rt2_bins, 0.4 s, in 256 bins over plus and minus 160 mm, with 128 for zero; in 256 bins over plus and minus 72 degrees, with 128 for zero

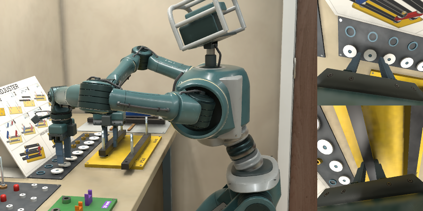R 394 -1 37, 0 0 -100, -100 -1 0, 25. L 500 178 40, 0 0 -100, 1 -100 0, 51. Base. Camera -96 1515 516, 19 -96 -21, -98 -19 -2

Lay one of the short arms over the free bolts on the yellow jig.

0 128 128 124 128 128 128 226 128 128 128 128 128 128 136 128 128 128
